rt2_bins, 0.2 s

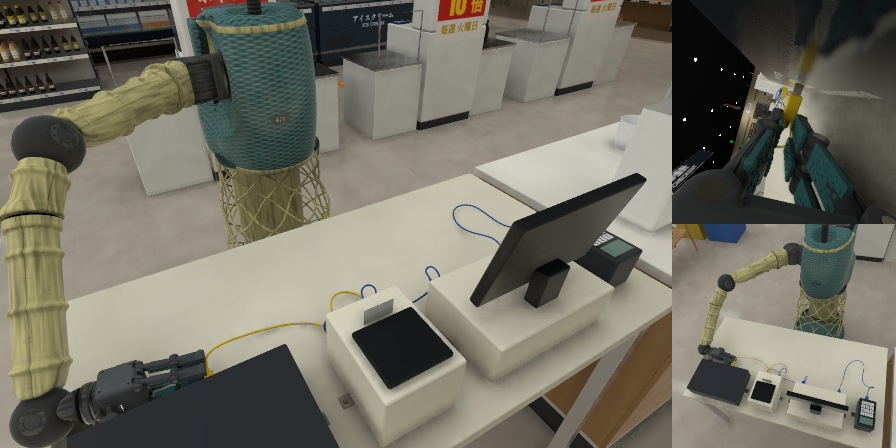R 872 -381 845, 5 100 -1, 2 -2 -100, 13. Base. Camera 1350 -311 1444, -75 32 -58, 41 91 -3

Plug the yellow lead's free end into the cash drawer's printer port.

0 132 128 128 128 128 128 255 128 128 128
